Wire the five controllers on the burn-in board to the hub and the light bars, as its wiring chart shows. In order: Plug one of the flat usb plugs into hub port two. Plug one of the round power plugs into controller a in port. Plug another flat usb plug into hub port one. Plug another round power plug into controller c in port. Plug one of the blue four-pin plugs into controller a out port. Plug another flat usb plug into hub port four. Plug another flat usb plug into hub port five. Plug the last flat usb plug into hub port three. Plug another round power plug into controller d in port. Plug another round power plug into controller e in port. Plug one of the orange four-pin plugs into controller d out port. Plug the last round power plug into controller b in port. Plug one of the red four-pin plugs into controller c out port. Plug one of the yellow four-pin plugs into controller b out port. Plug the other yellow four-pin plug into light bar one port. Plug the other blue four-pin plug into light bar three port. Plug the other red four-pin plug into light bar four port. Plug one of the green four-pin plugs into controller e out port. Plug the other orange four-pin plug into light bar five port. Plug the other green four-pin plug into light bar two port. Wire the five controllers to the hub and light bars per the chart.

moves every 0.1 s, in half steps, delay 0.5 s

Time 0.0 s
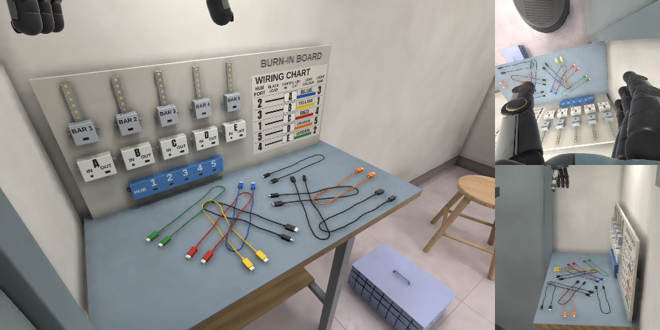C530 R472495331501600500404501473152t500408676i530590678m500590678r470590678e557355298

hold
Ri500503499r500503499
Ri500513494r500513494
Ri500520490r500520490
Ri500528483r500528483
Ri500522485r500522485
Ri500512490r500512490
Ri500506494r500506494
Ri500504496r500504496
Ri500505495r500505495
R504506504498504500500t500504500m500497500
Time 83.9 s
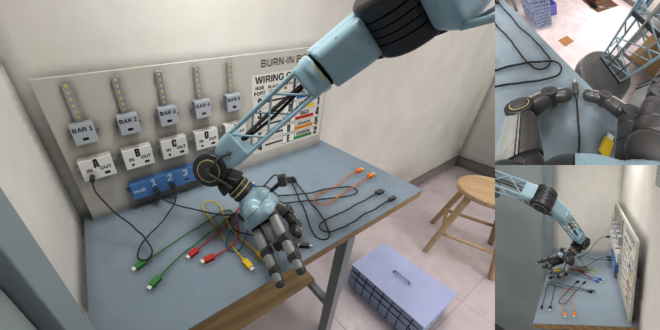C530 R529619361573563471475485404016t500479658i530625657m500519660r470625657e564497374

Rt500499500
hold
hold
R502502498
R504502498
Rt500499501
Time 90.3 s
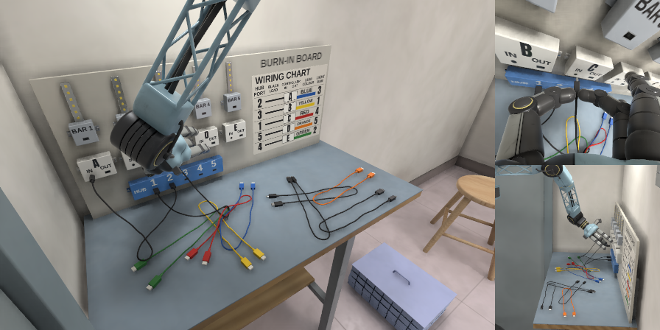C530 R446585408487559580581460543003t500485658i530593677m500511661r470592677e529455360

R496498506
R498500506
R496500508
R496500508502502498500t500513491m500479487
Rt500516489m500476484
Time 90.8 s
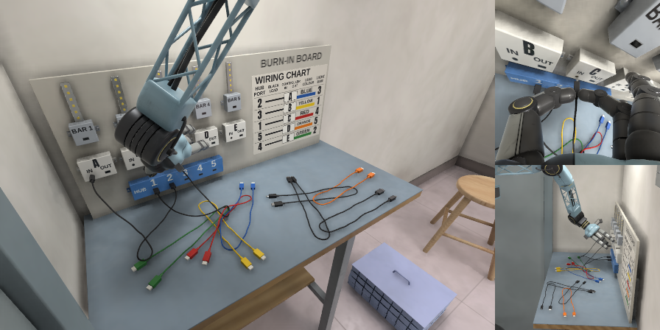C530 R445585409484560578576457548003t500485659i530594676m500511661r470595676e530454360

Rt500518488m500473481
Rt500519486m500470478
Rt500521484m500467475
R498500508t500522483m500466473
R496500512
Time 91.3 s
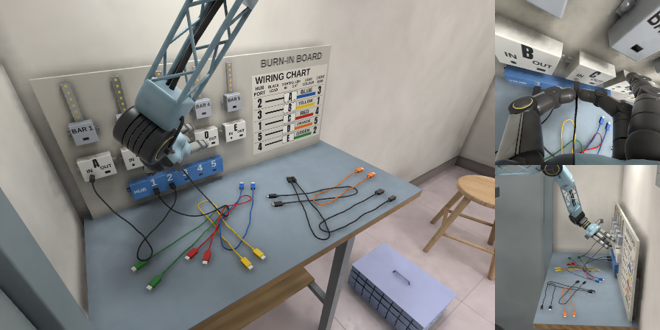C530 R444585410485560579576456548003t500485658i530594676m500511661r470595677e529454360

R494500516
R494498518
R492498518
R492500520502504500500
hold
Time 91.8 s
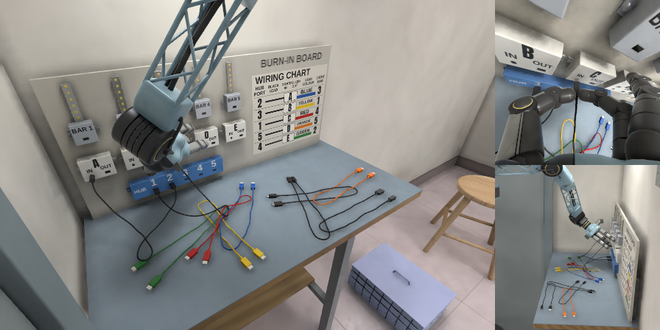C530 R444585410486560579576456547003t500485658i530594676m500511661r470595677e529455360

R496500514502504500500
hold
hold
R498500506
R500500500t500517488m500473481
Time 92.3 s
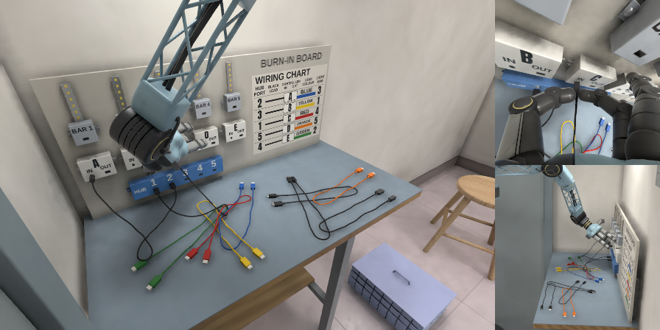C530 R443585412487560579577456546003t500485658i530594676m500511661r470595677e528456359

R500500500t500506497m500490495
R500500500502500500500t500499500m500499500
Rm500501500
Rt500499500
Rt500498500m500502500
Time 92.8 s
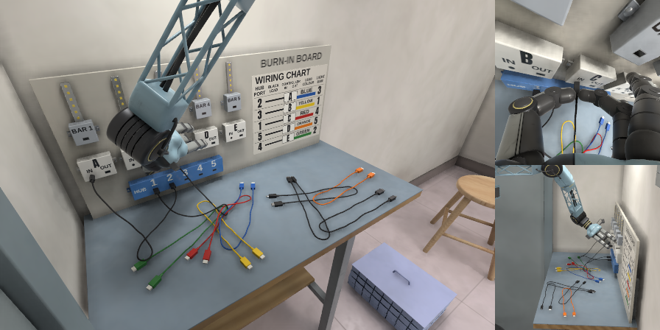C530 R443585412488559579577455545003t500485658i530594676m500511661r470595677e527456359

Rt500496500i500502499m500504500r500502499
Rt500493500i500511495m500507500r500511494
Rt500496499i500516491r500517491
Rt500499499i500521488m500503499r500517490
Ri500519487r500516489
Rt500501500i500514490r500511491
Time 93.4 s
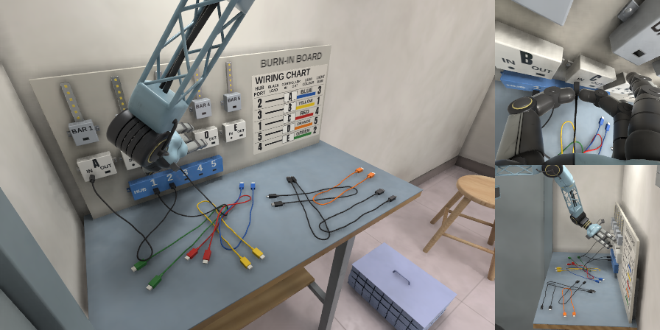C530 R443585412488559580577455545006t500483658i530594676m500512661r470595677e527456359

R502498498t500499500i500508494m500501500r500510492
R502492492t500497500m500503500r500507494
R504484486i500501499
R508476478500502502500i500501498
R516472476498506502500
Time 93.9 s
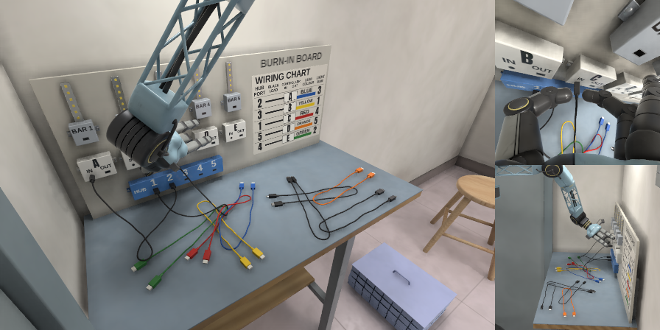C530 R443585412488559580577455545015t500479657i530618662m500518660r470616664e527456359

R536480480496514502500i500504496
R558492490494522504500i500503497
R580510502490530508500i500503497
R596522514488538512500i500503497
R604536520488542512500i500503497
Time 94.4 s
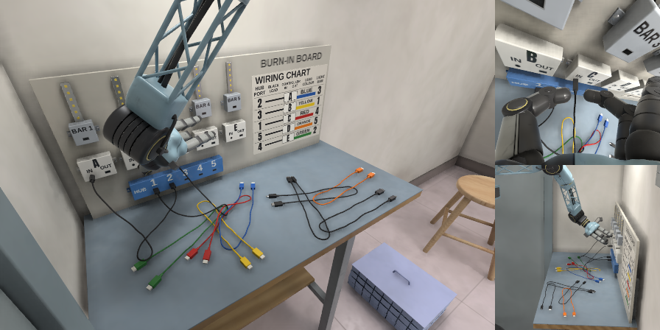C530 R444581408488559580578456544020t500477657i530621660m500521660r470624657e527453359

R600546522490544514500i500503497e556532536
R588560526490544514500
R576574528492544516500i500506494
R562586528494542516500i500507494
R548586526496538514500
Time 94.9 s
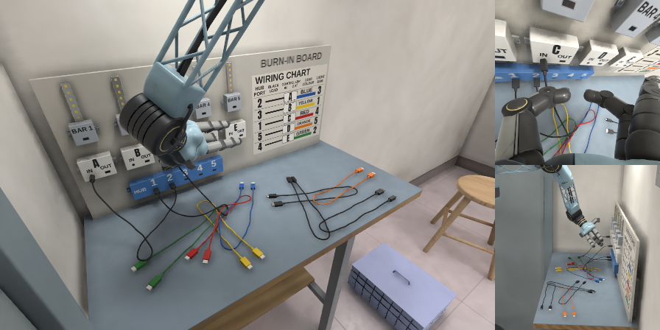C530 R464582408503565576590465526021t500477657i530619662m500521660r470625657e535449363

R536572522496530510500i500503497
R524552516498520508500i500503497
R514528508500512506500
R506512502i500505496
R502502502
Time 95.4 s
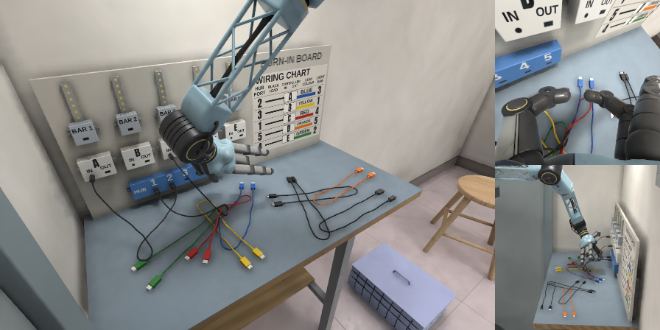C530 R485601414522572566597479490021t500477657i530621661m500521660r470625657e546463371

R500500500500500500500
R500500500i500501499
hold
R502502502
R504508506500498500500
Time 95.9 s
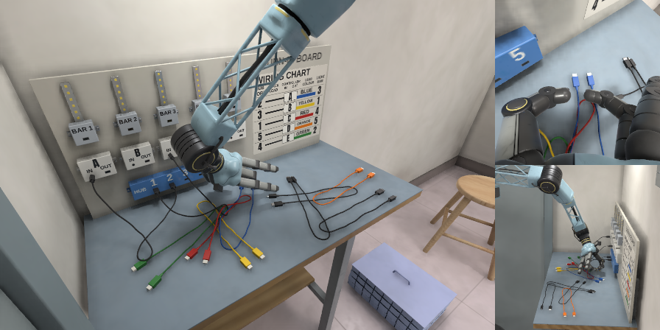C530 R489611417527574561596484476021t500477657i530623659m500521660r470625657e548474372

R508518514500494500500
R512528520500492500500
R514534524500492500500
R510532518500494500500
R506524512500496500500
R502518506
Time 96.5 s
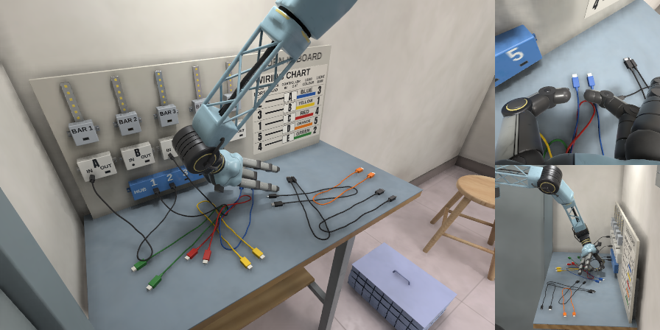C530 R490613418527574562596484477021t500477657i530625657m500521660r470625657e549475372

R502514504
R502510502
hold
R500502500
hold
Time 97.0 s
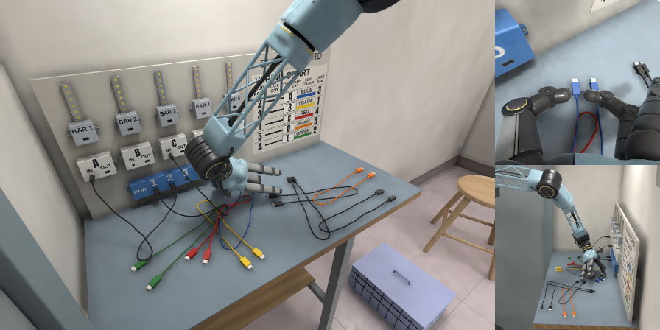C530 R492620423524574563597484482021t500477657i530625657m500521660r470625657e550480372

Rt500500501r500499501
hold
Rr500498502
Rt500500501
R502502498t500501501m500498500
Rt500505500m500495500r500499501
Rt500505500
